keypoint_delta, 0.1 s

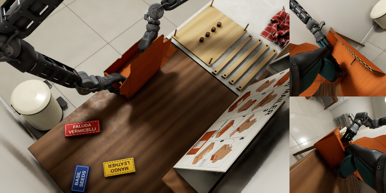R -51 1051 531, 49 85 -21, 59 -15 79, 16, tips 14 37 122, 21 69 124, 4 67 124, -12 66 121. L 78 1043 706, 33 87 -38, 71 4 71, 0, tips 15 -33 123, 21 -44 124, 4 -44 123, -12 -45 121. Base. Camera 1079, 5 90 43, 100 -5 0

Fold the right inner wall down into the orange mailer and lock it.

R497498497513497518495500495t507529486i499482494m500488496r500496499 L501502501499501501499501501t509471488i497517491m501511493r500501499 B500500500
